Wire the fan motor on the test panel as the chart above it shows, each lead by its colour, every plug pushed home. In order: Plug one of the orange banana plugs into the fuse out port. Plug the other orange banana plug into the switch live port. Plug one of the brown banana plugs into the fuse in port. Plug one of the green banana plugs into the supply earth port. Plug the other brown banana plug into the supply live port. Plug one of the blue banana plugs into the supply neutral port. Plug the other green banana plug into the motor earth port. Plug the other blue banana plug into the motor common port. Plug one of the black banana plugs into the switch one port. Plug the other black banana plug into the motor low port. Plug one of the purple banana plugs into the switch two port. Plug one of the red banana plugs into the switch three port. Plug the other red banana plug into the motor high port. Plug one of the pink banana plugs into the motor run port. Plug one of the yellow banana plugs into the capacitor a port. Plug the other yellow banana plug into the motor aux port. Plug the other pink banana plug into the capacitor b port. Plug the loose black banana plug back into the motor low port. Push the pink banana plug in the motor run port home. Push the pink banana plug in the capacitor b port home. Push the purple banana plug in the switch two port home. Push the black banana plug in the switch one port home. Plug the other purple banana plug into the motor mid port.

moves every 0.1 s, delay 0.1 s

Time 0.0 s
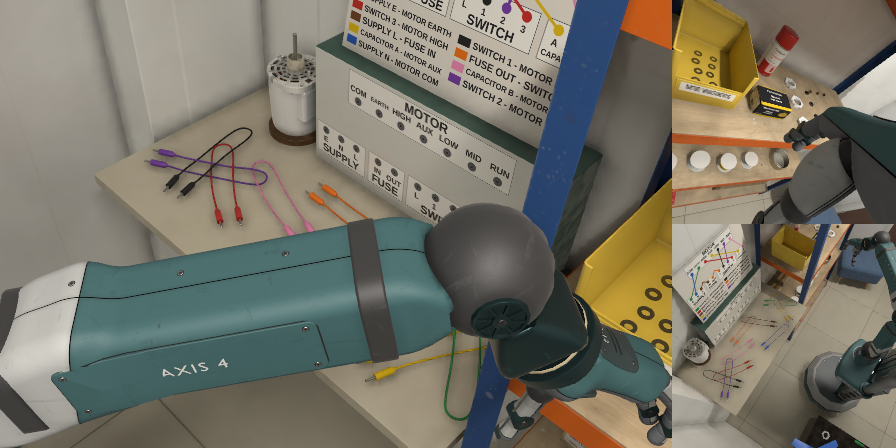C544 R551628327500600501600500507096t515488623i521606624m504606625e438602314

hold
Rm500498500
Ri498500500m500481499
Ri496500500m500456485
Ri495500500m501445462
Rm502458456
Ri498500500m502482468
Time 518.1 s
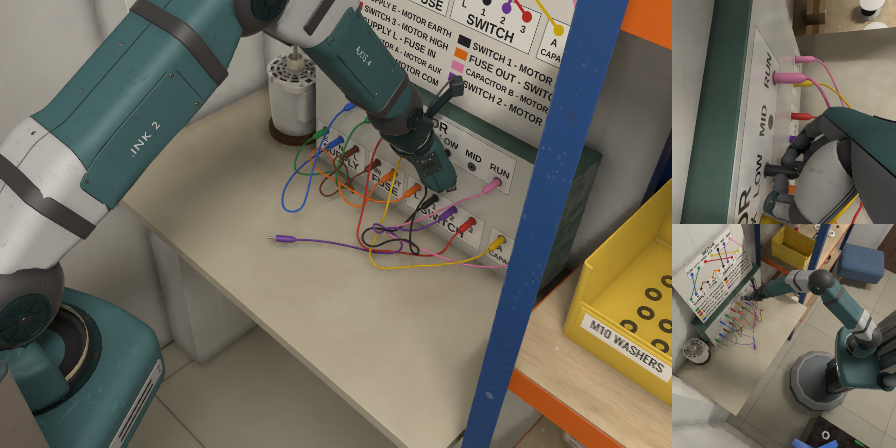C544 R544684481517548586539577449007t517531606i518563607m506543573e478574407

Rm500501505
R499499497i500499500
R498495489500501500500
R495490480500502500500
R491486473500503500500m499500500
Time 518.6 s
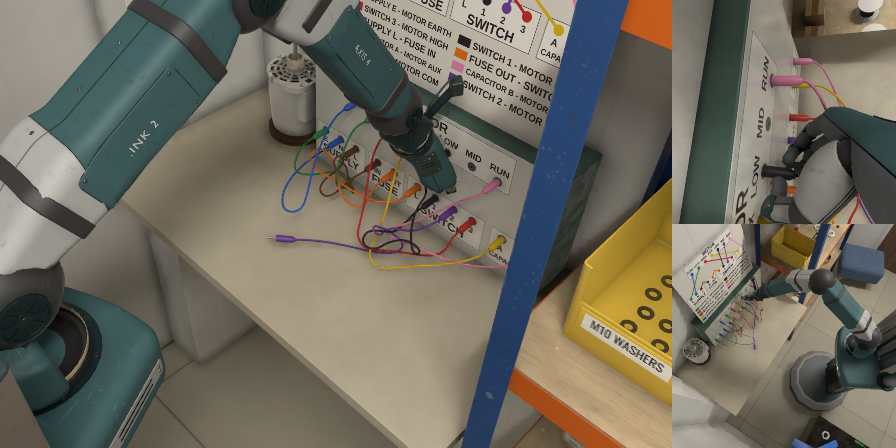C544 R543683478517549586538577449009t517530606i518564608m506544578e478571404

R488486470500503500500m500500498
R485488470500502500500
R485491473500502500500m500500498
R488493479m500500498
R492496486
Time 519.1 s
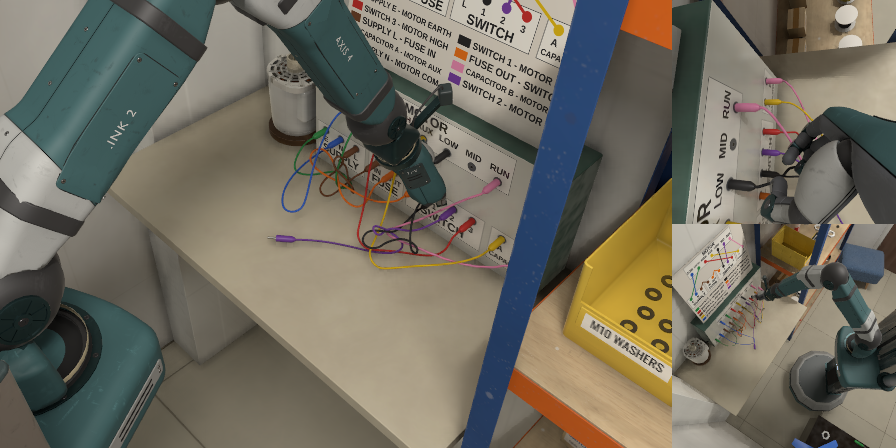C544 R537676464521548585536577448009t517530606i518564607m506544576e473560397

hold
hold
hold
hold
R506500495499499499500t500499500i500501500
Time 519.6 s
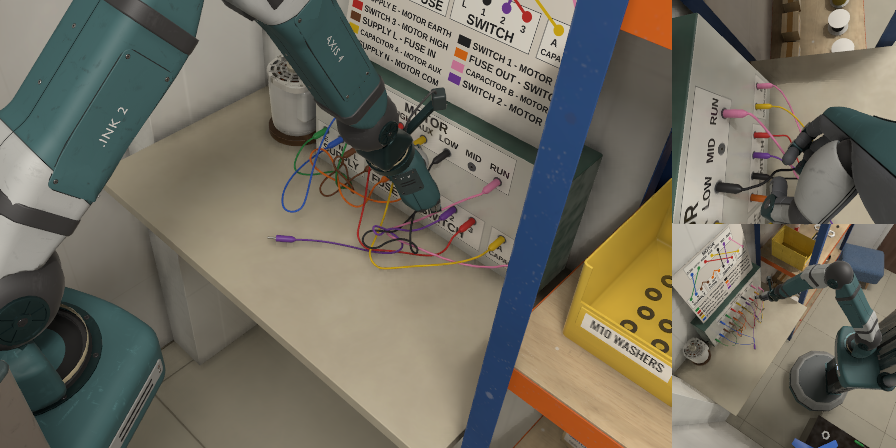C544 R536676461521548585536577447009t517530606i518564607m506544575e472559396

R514499490497498498500
R523499484495497497500
R529499480494496496500
R533500480494494496500
R534502484493494495500
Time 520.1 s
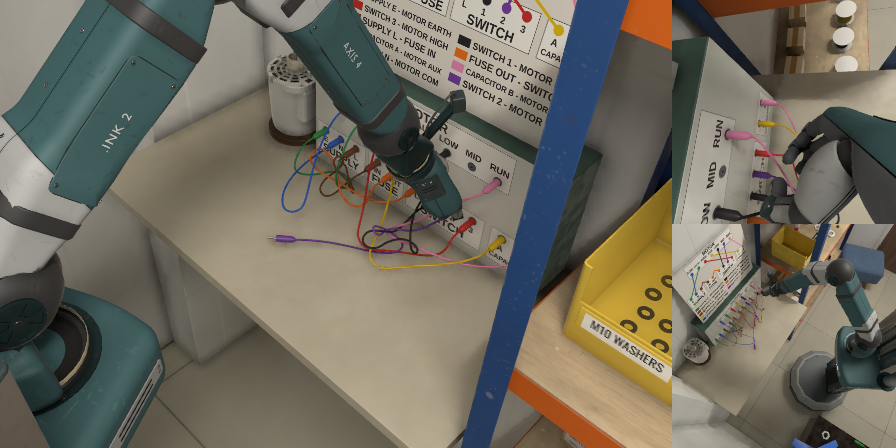C544 R546676455519553582543571444010t517529606i518565608m506544574e477561392

R532509498494493496500
R528514513496493497500
R521517521497494498500
R514516521498495499500
R507512517
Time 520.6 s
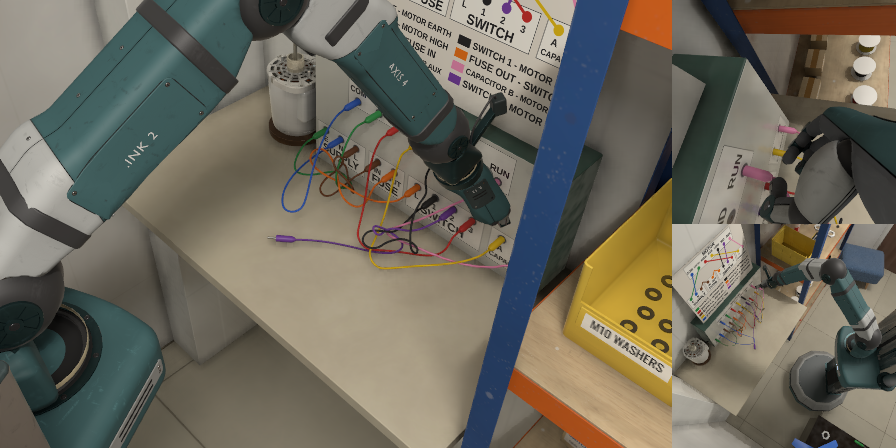C544 R559682458512559580553564444010t517529606i518565608m506544574e485571396

R503508512500499500500
R501504506
hold
hold
Rt500505500i500495500
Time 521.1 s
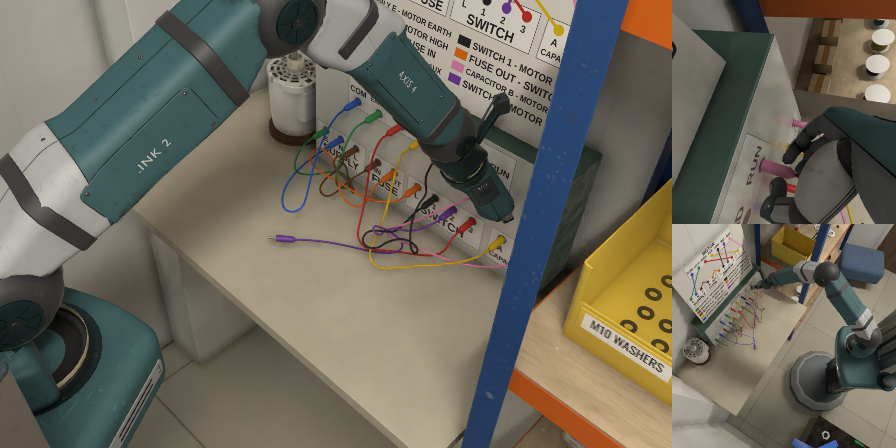C544 R560685463511559580554564445010t517529606i518565608m506544574e486574398

hold
hold
Ri500495500
Ri500495500
Rt500496500i500495500
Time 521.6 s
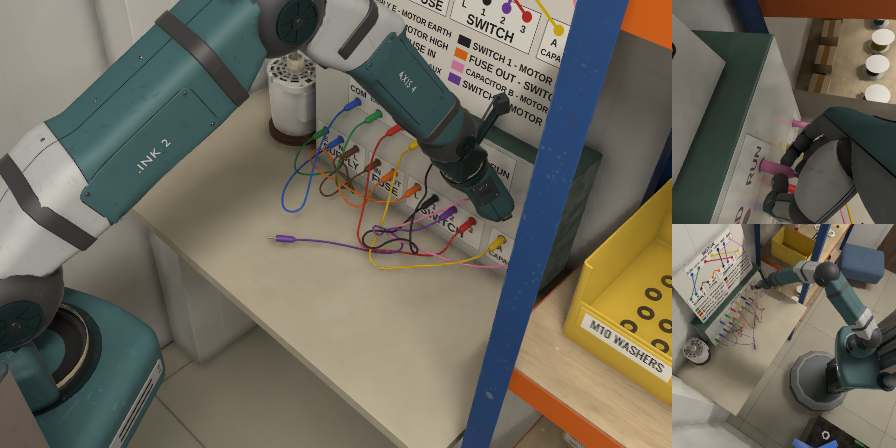C544 R560685463511559580554564445002t517534606i518558608m506544574e486574398

Rt501502498i501496498
Rt501510495i502490494m500500497
Rt502518491i503485490
Rt502518490i503484489m500500497
Rt502518490i504483488m500500497
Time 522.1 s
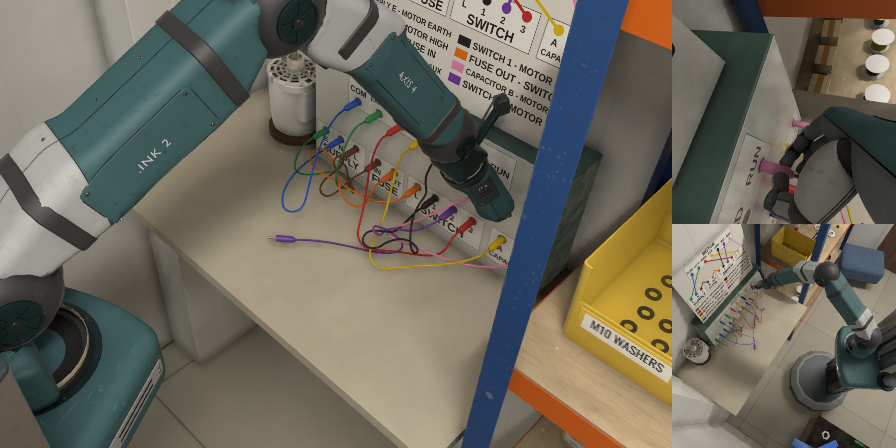C544 R560685463511559580554564445000t518535606i519557608m506544571e486574398

Ri503482488m500500497
Rm500500497
Rm500500497
hold
Rm500500497
hold
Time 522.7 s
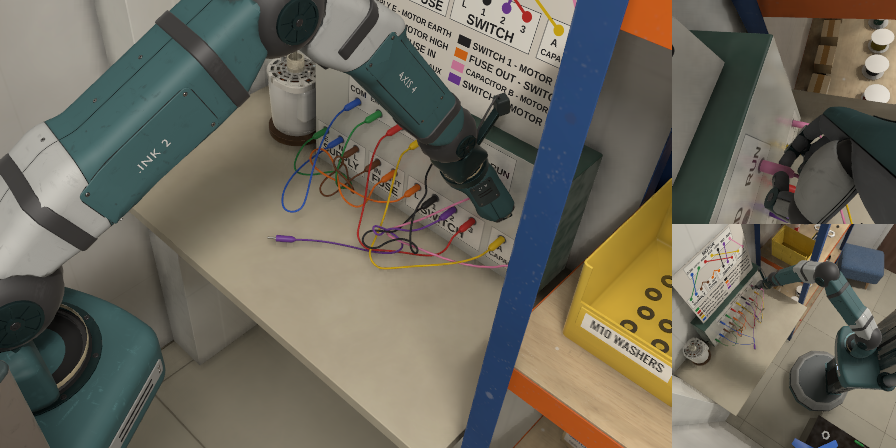C544 R560685462511559580554564445000t518536606i519557608m506544566e486574398

Rm500500497
R501499503500499499500
R502498505
R504498506501499499500m500501499
R505498507
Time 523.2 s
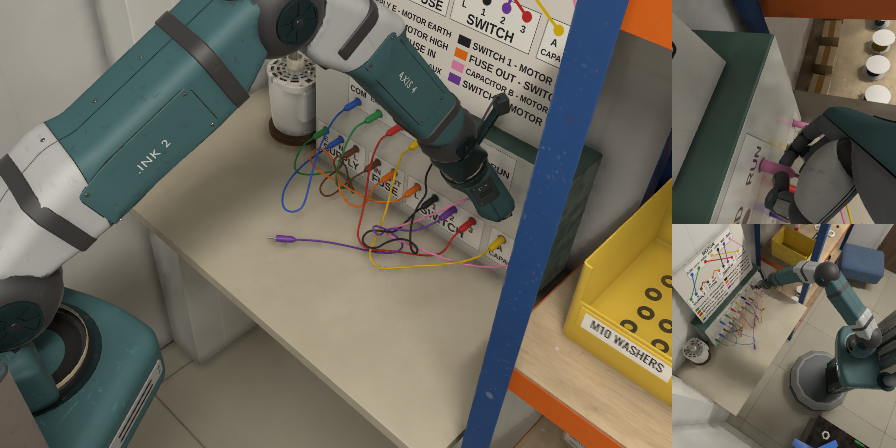C544 R561685463510559580554564445000t517536606i519557608m506544563e486575398

R505498508500499499500
R506498508
R506498508
hold
R504499506
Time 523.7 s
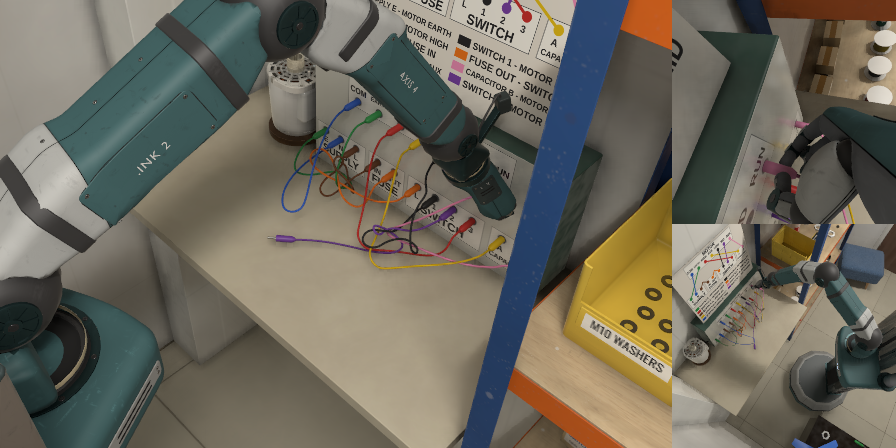C544 R561684463510559580555564446000t516536605i519558608m506545563e487575399

R502499504
R501500502
R500500501
R499500501
hold
R499500502500500500500
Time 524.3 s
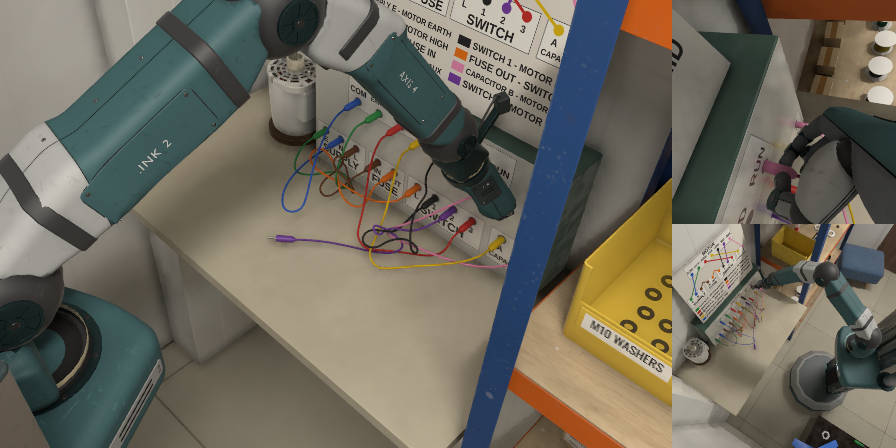C544 R561684463510559580555563446000t516536605i519557609m506545563e486575398

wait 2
Rt503513493i503485491
Rt501505498i501495497
R500500501t500499500i500501500
Rt500496501i500503500
Rt500494502i500505500
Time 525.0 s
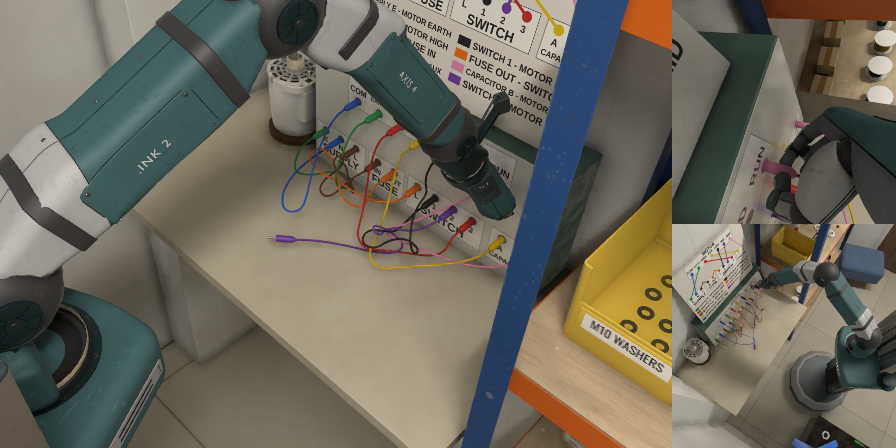C544 R561684463511559580555564446004t516534606i518560609m506545563e486575398

R500501501t500492501i499507499m500499505
Rt501496500m500498507
Ri499503500m500499509
R500499498m500500506
R499494492500501500500i500499500m500501504
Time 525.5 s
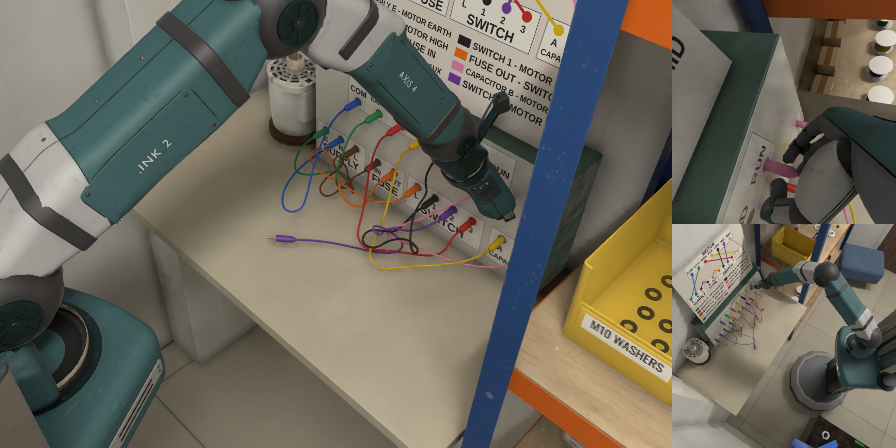C544 R561684463510559580555564446011t517529606i517566608m506543572e486575398

R497490483500502500500m500501503
R497493471500503499500
R497503462500504498500m500500501
R500515461500503498500
R504525465499503498500
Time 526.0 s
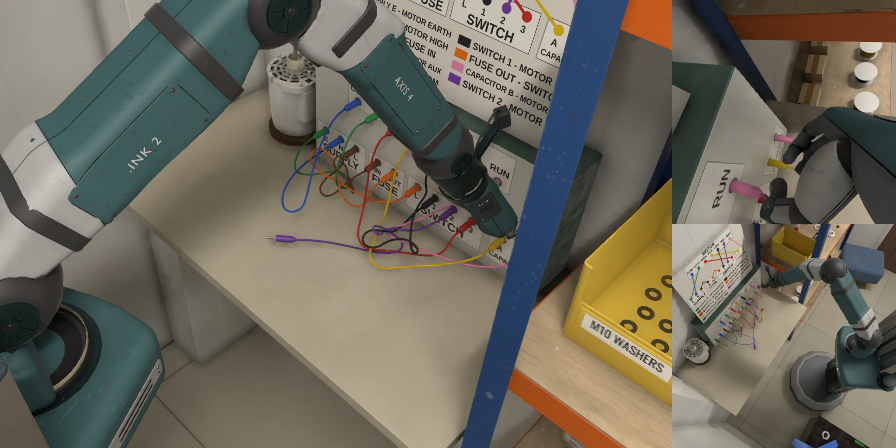C544 R560684449516559579554562443011t517529606i517565608m506544574e486569392

R510533472499502498500
R515537481499501497500
R521538491499500497500
R524537501
R522531512500499499500
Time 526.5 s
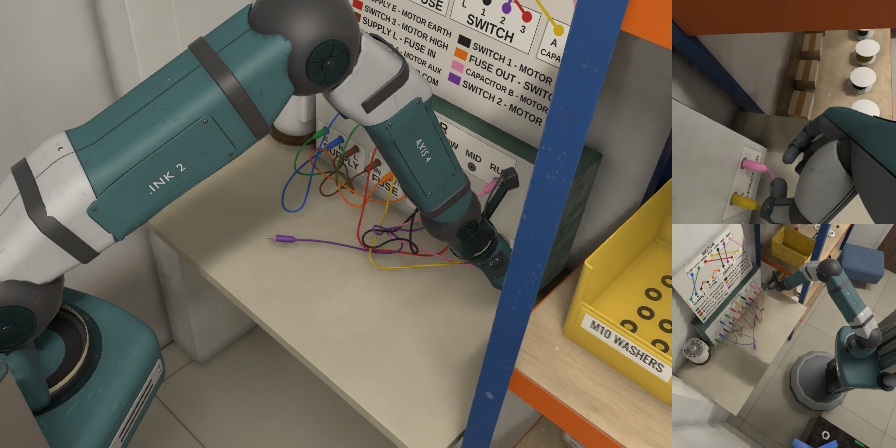C544 R570705442519559578555559441011t517529606i517565608m506544574e496584392

R518523521500498499500
R512516521500498499500
R506511515500498500500
R502505507
hold
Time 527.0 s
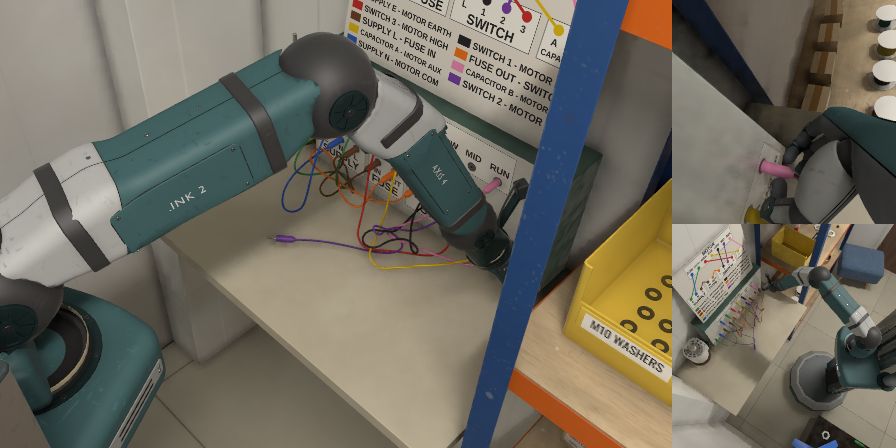C544 R574711450517559579558559443011t517529606i517565608m507544574e499595396

R500500500
hold
Rt501505501i501495500
hold
Rt500504500i500495500
Ri500495500
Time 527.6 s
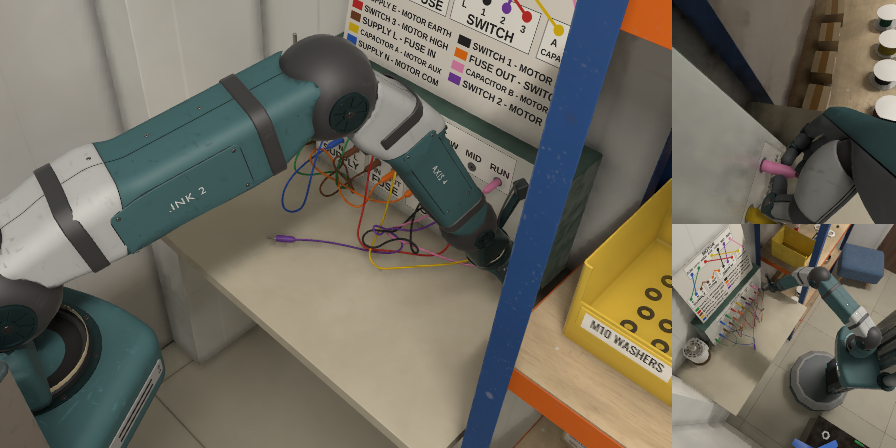C544 R574711450517559579558559443004t518533607i518561608m507544574e499596396

Rt500501500i501495500
Rt500502500i500499500
Rt501502498i501496497
Rt501510494i502489493m500500497
Rt502516490i504483489
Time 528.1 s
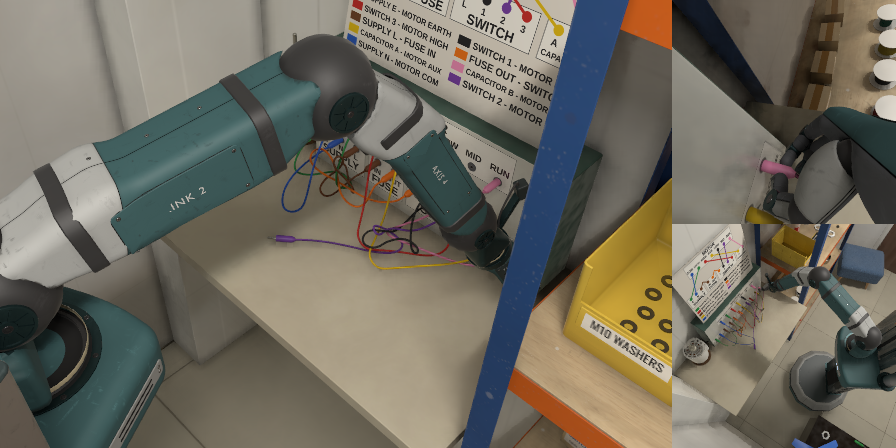C544 R574711450517559579558559443000t518535605i519557607m507544573e499596396

Rt502517490i504482489m500500497
Rm500500497
Rt502517490m500500497
Rm500500497
Ri504482488m500500497
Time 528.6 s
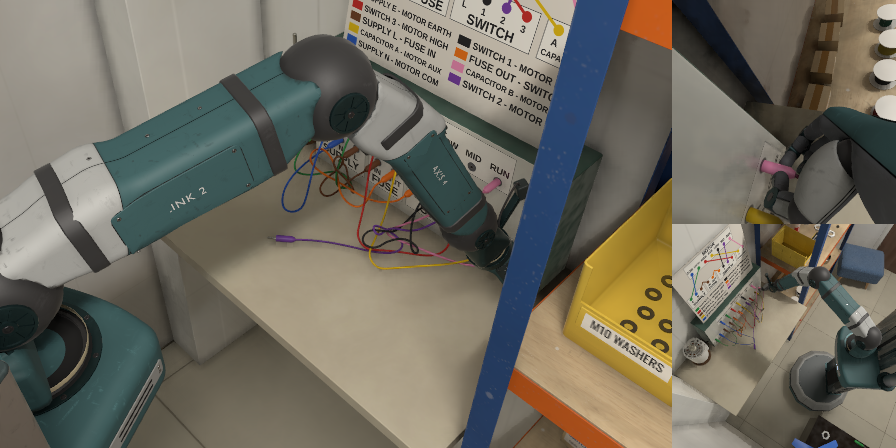C544 R574711450517559579557559443000t518536606i518557608m507544568e499596396

hold
Rm500500497
hold
R500499501m500500497
R501499502
R502498504
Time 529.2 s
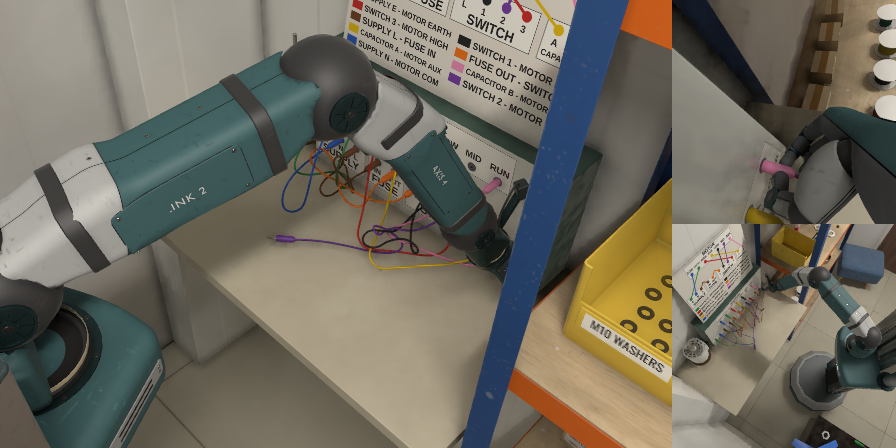C544 R574711450517559579557559443000t518536606i518557608m507544564e499596396

R503497505m500501499
R505497506
R506497507
R506497507
hold
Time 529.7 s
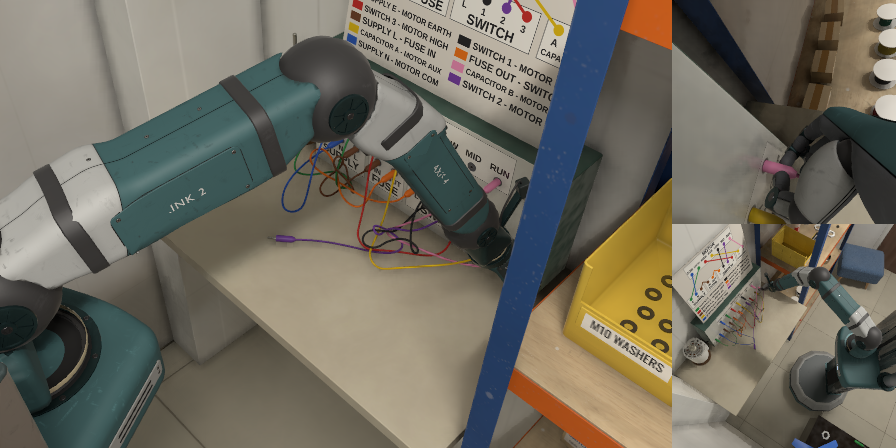C544 R574711450517559579557559443000t517536605i518557608m507545563e499596396

hold
R504498505
R503498503
R502499502
R500499501
R500499501
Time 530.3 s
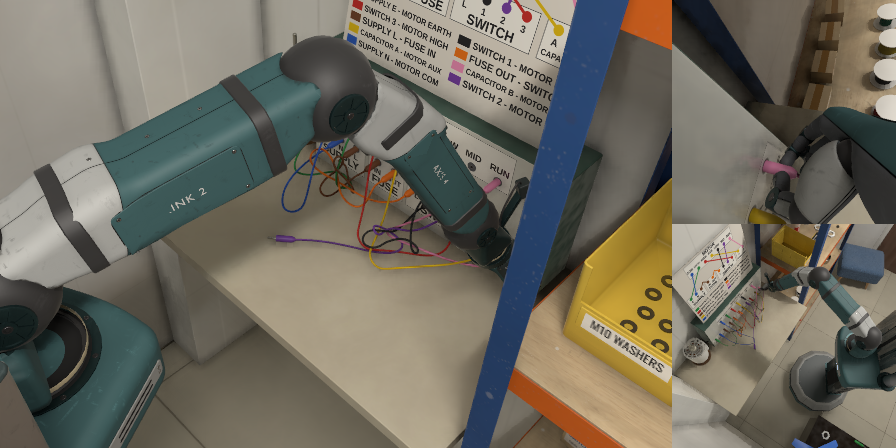C544 R574711450517559579557559443000t517536605i518557608m507545563e499596396

hold
R500499501500500499500
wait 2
Rt501513493i503486491
Rt500504498i501495498
Rt500499500i500501500
Rt500496501i500503500
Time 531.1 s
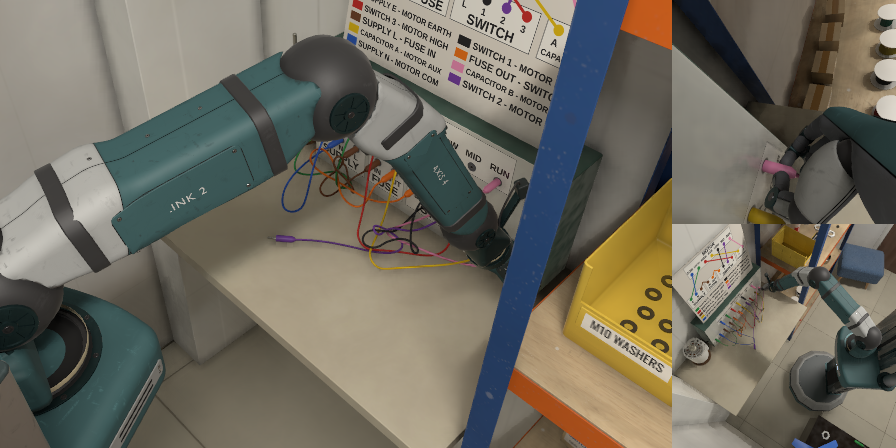C544 R574711450517559579558559443001t518535606i518558608m507545563e499596396

Rt500495502i499505500
Rt500493500i499507499m500499505
R500500500500500500500t500496500i499507499m500499506
Ri500503500m500500506
R500499499m500500506
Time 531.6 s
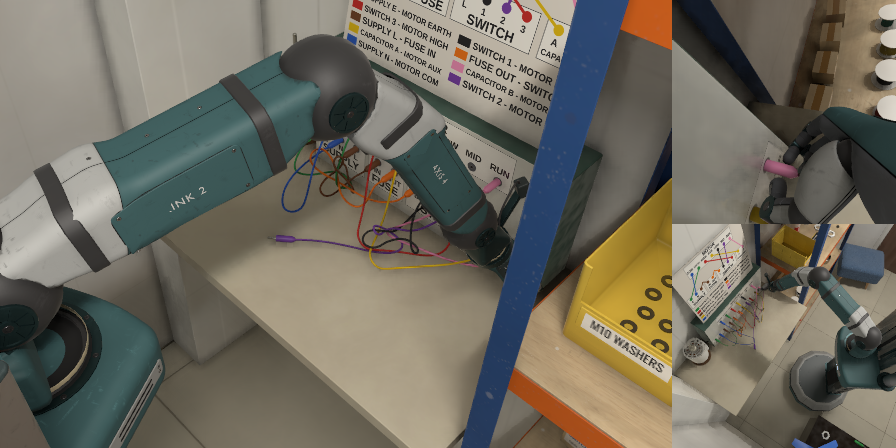C544 R574711450517559579558559443012t517529606i517567608m507544568e499596396

R498495493500501500500i500498500m500500506
R496490485500502500500i500499500
R489485479500502500500
R482484476500502500500
R474487478500502500500
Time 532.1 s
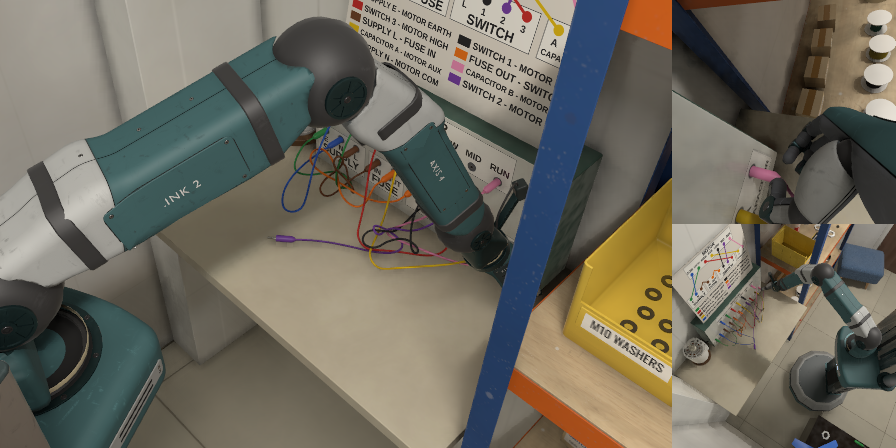C544 R569705441520559578556559442011t518529606i518565608m507544574e497587393

R468491483501502500500
R464494491504504501500
R463495498507507503500
R464497504510510504500
R467497509512511504500
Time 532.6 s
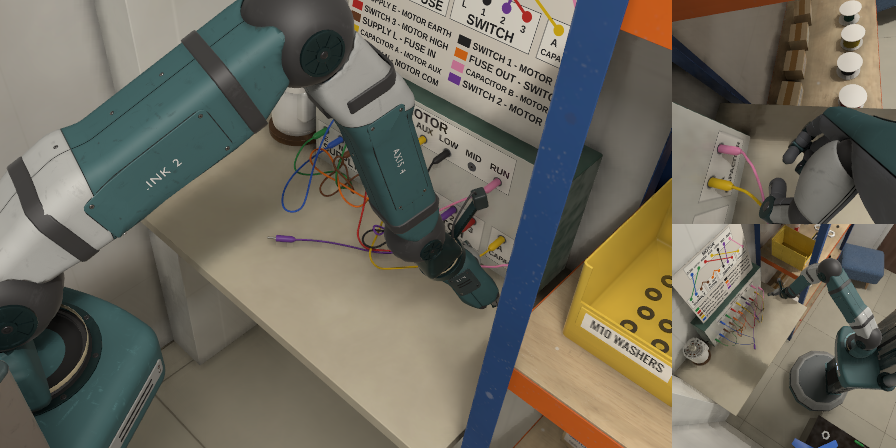C544 R553702438526552581548566442011t518529606i518565608m507544574e492577393

R473499509510510504500
R481499507507507503500
R490499504504503501500
hold
hold
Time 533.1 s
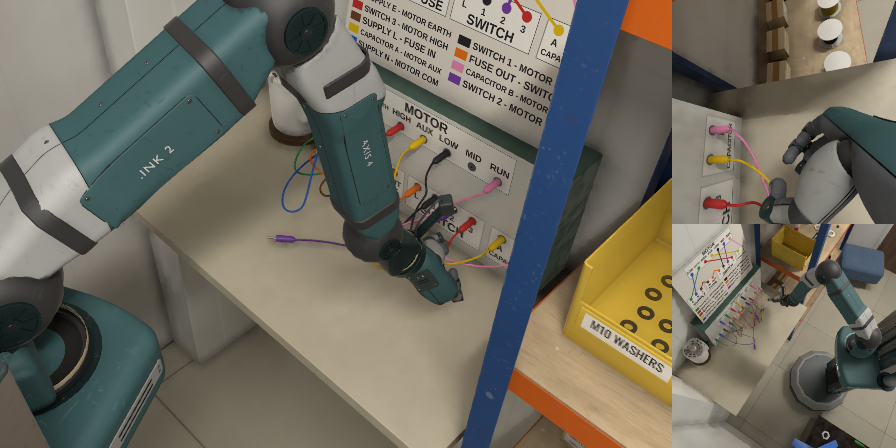C544 R545701440533543584540574446011t518529606i518565608m507544574e489575396

hold
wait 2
R501494507499499501500
R502486514499497501500
R503480519498496501500
R502479521498495501500
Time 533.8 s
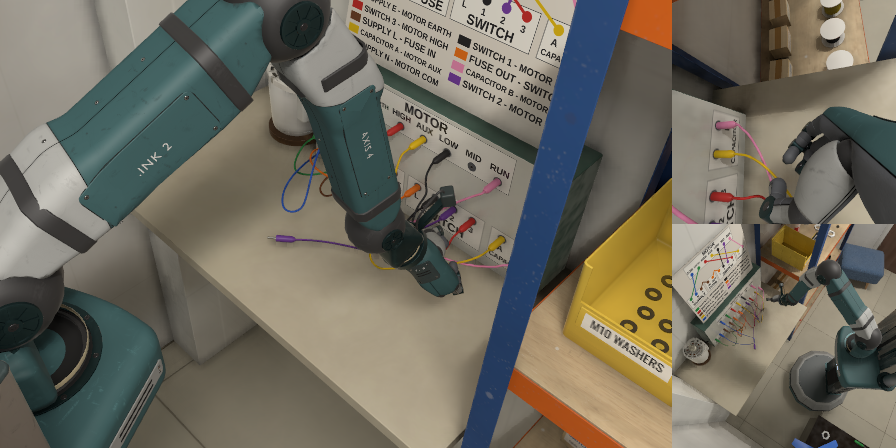C544 R545696445530545584541574446011t518529606i518565608m507544574e486572396

R501486525498495501500
R500494529499495500500
R499502531500495500500
R498508531500495500500
R499514527500496500500
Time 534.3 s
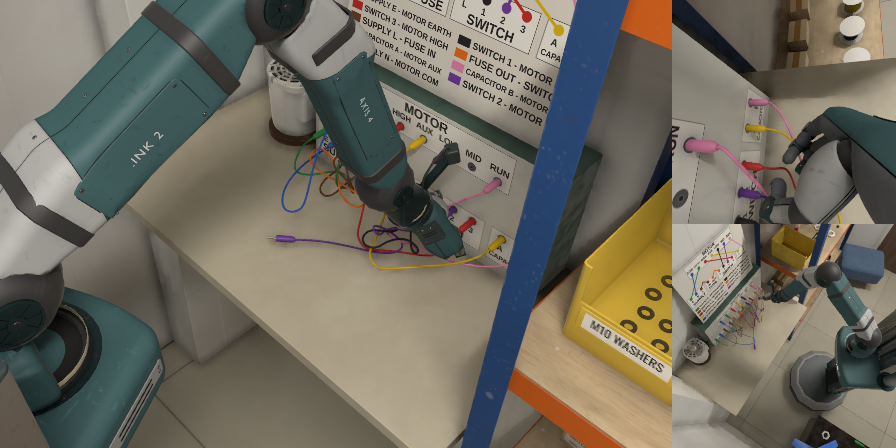C544 R545693458522547585545573448011t518529606i518565608m507544574e483574401

R500520523500497500500
R502524519500498500500
R504525518500498500500
R506524518500498500500
R507522518
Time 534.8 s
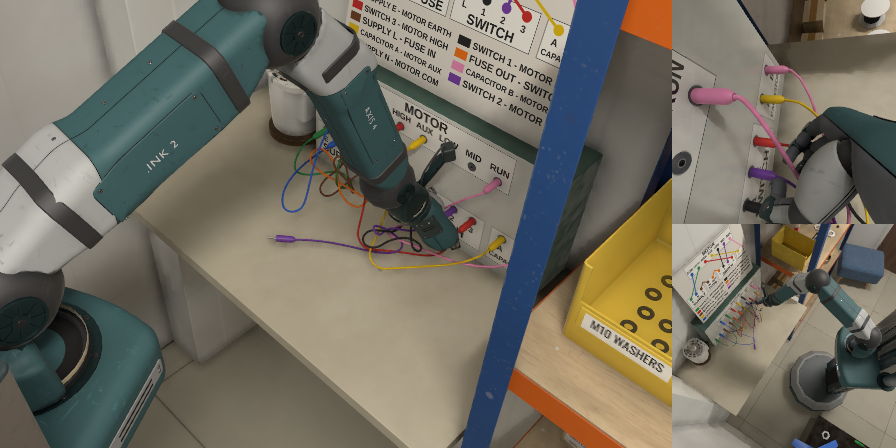C544 R546704469518547586547573450011t518528606i518565608m507544574e486586408

R507517516500499500500
R506513514500499500500
R504507511
hold
R499499502
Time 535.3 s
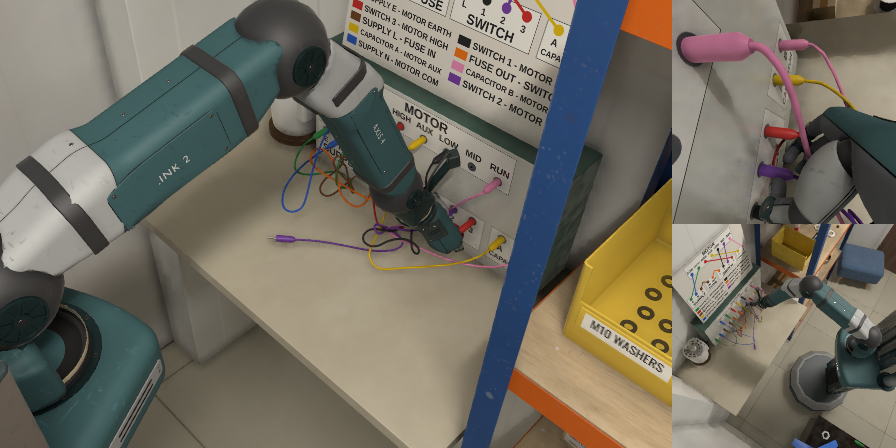C544 R549711475517548586547573451011t518528606i517565608m507544574e487594410

Rm499500501
R500500501
Rt500505500i501495500
hold
Ri500495500
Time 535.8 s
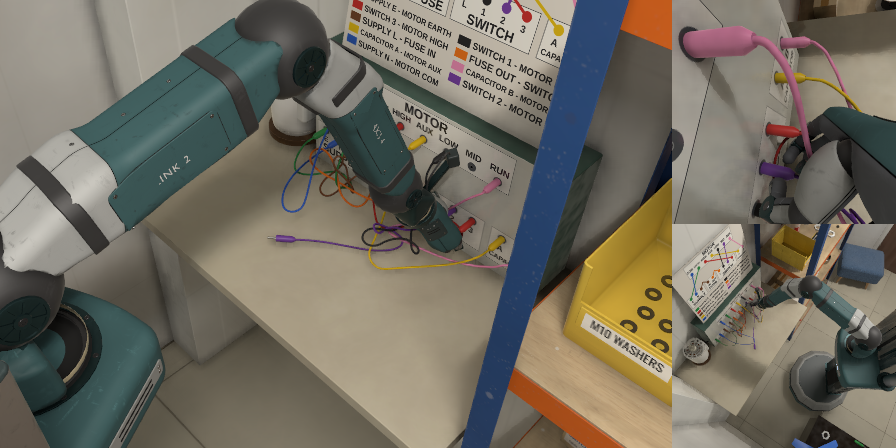C544 R548711475517547587548573451008t518531607i518563608m506544574e487593410

Rt500501500i500495500
Rt500497500i500495500
Ri501494500
Ri501494500
Ri501494499
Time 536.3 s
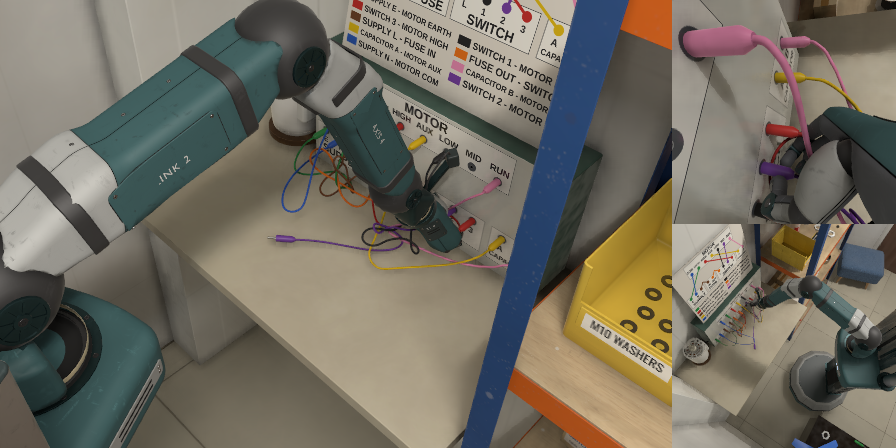C544 R548711476517547587548573451006t517530607i518557609m506544574e487594410

Rt500503499i500496498m501500500
Rt501511496i502491494m500500497
Rt502517492i503485489m500500497
Rt502519490i504482487m500500497
Rm500500497
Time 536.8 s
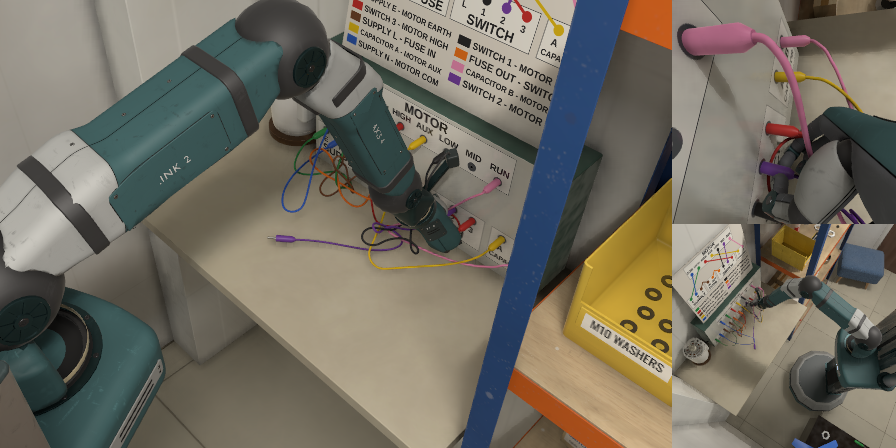C544 R548711476517547587547573451001t518534605i519555608m506544572e487594410

Rm500500497
Ri504481487m500500497
Rt502517490m500500497
hold
Rt502518490m500500497
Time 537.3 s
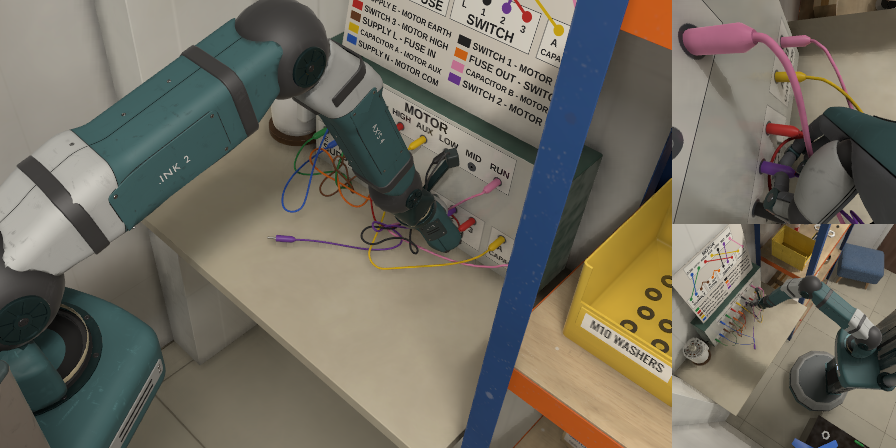C544 R548711476517547587548573451000t518535605i519556608m506545569e487594410

hold
R501499500m500500497
R502497501500499499500
R504496503500499498500i504480486m500500497
R505495504
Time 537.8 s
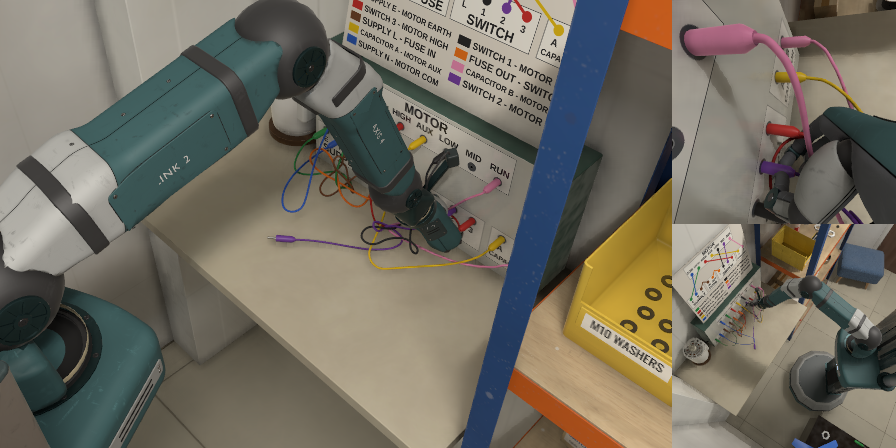C544 R548711476516547587548573451000t518535605i518556609m506545565e487594410

R506495505
R507495506
R507495507
hold
R506496506
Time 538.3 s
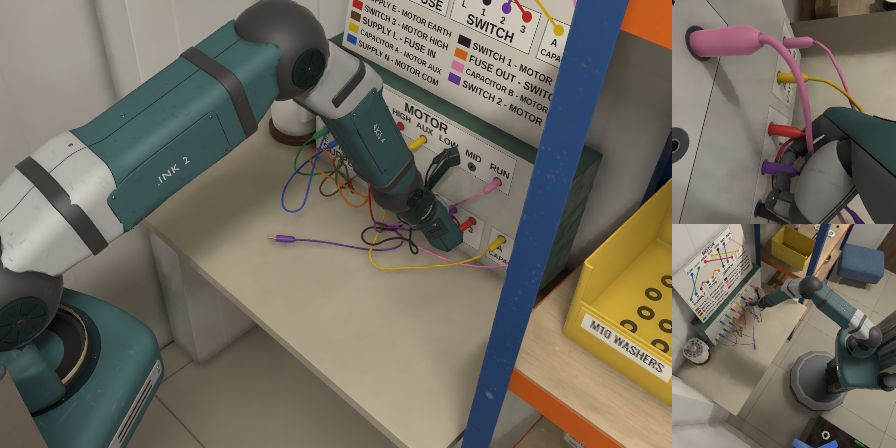C544 R549711476516547587548573451000t517536605i519556609m506545563e487594410

R505496504
R503497503
R502497501
R501498500
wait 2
R500500500500500500500
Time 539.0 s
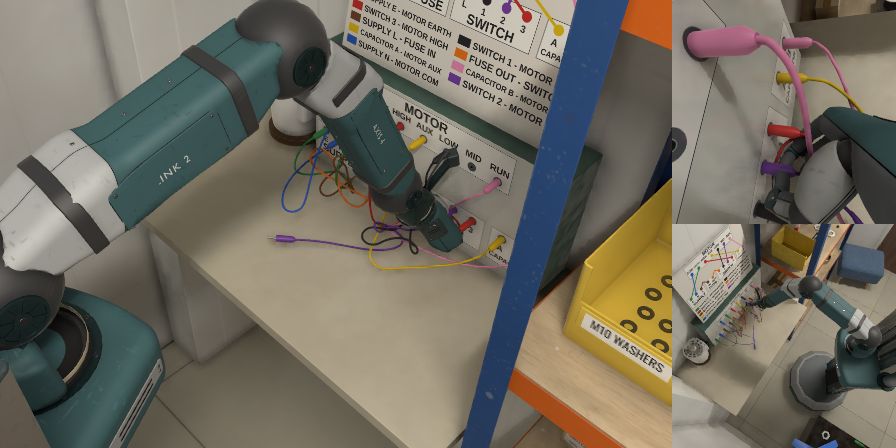C544 R549711476517547587548573451000t518535605i519556609m506545563e487594410

hold
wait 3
Rt502516491i504482487
Rt501507497i501493493m500499504
Rt500496501i499506498m500500507
Rt500492501i499510499m500499510
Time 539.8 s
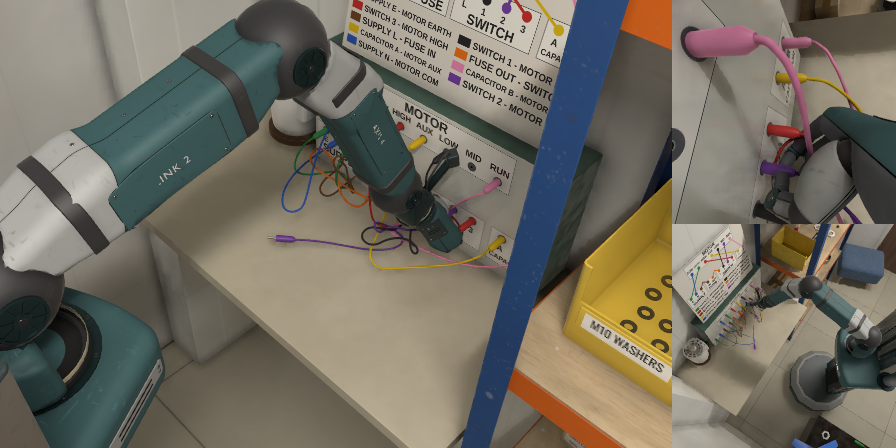C544 R549711476517547587549573452003t518534606i518559607m506544568e487594410

Ri499511500m500500508
Rt500494501i499509500m500499506
Rt500498500i500503500m500500505
Ri500499500
R498500498m499501504
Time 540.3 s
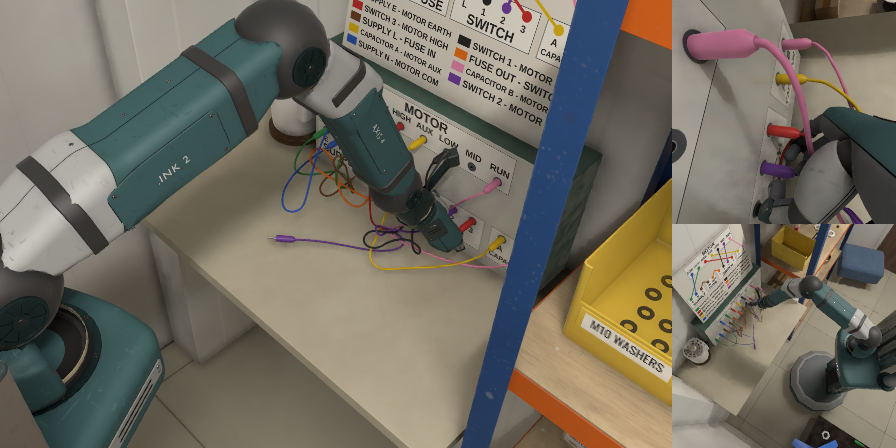C544 R549711475517547587549573451013t518527606i517568608m507542574e487593410

R496498494m499502503
R492498492
R488498494501500500500
R486498499m500500498
R487498505501500501500
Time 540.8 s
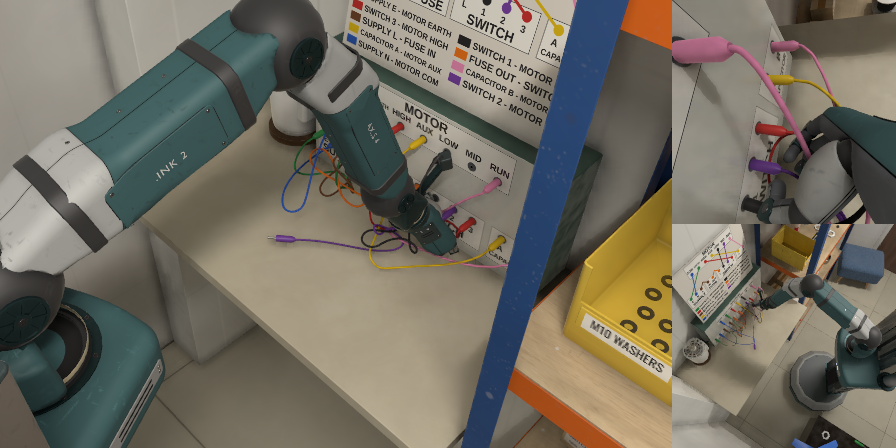C544 R544709473517546587549573452014t518527606i517567608m506544577e486590410

R489499509502501502500
R489500511502501502500
R492501513
R497502515501499501500
R502503514m501500499
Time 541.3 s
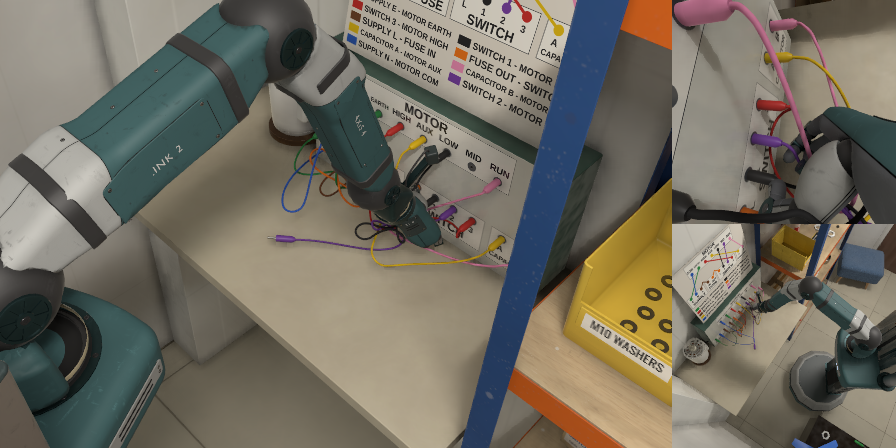C544 R540710479516544588547575454013t518527606i517567608m506544575e484591413

R505503512
R504502509m501499499
R502501505m500499500
hold
hold
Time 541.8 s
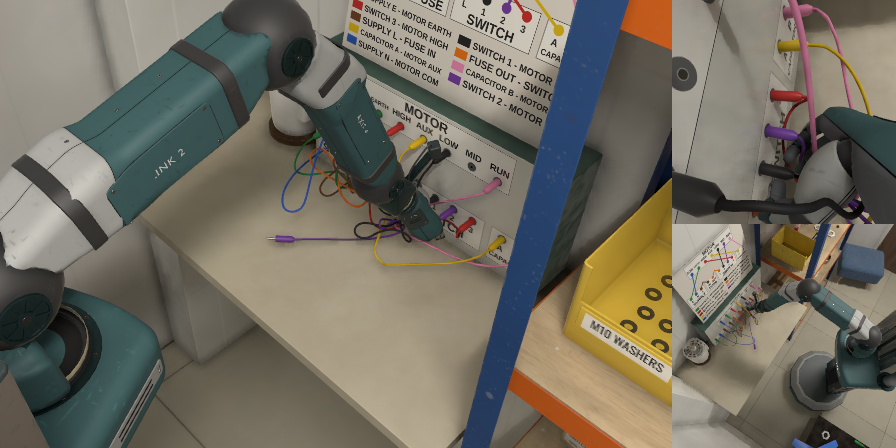C544 R541710482515544588546576454013t518527606i517567608m507543573e484593414

Rm500500501
hold
hold
Rm499500502
hold
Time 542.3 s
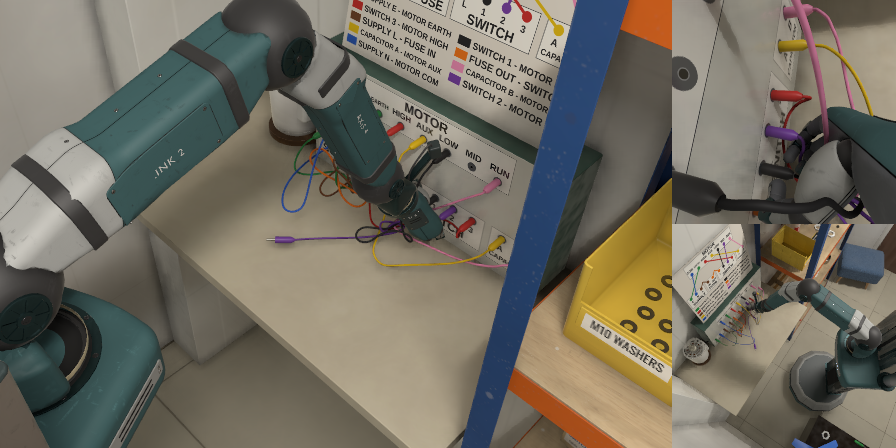C544 R541710482515544588547576454013t517527606i517567608m506543574e484593414

hold
Rm500500501
Rt500505500i500495500
Rm501500500
hold
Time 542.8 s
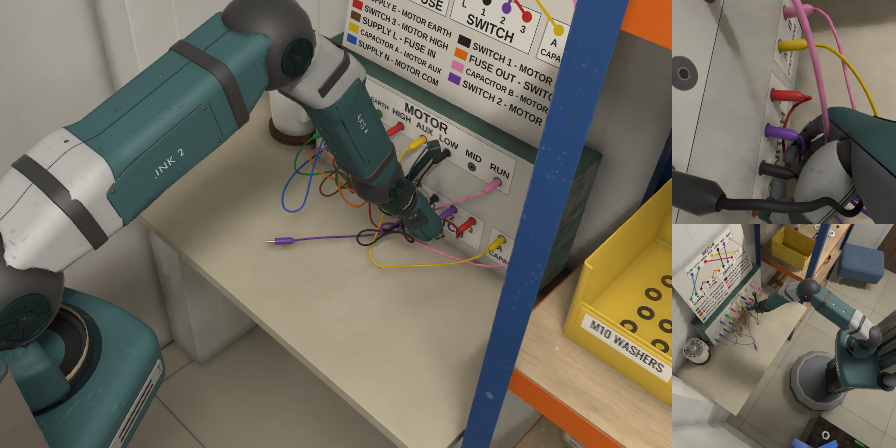C544 R541710482515544588546576454008t518530606i518564608m506543574e484593414

Ri501495500
Rt500501500i501495500
Rt500502500i501495500
Rt500503500i500495500
Rt500503500i500495500
Rt501503498i501496498
